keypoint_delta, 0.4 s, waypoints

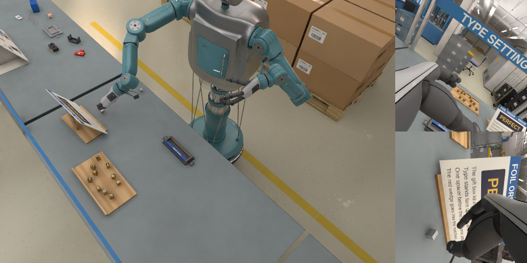R -454 1175 1069, -56 74 37, -55 0 -83, 17, tips 15 24 124, 15 69 126, 6 43 74. L 143 867 892, -93 25 26, 25 -8 97, 96, tips 15 12 123, 21 -106 124, 4 -106 125. Base. Camera 1251, 3 79 61, 100 -3 0

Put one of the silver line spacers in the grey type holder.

R482547508505501506498501500t500500500i500500500m500500500 L500500500
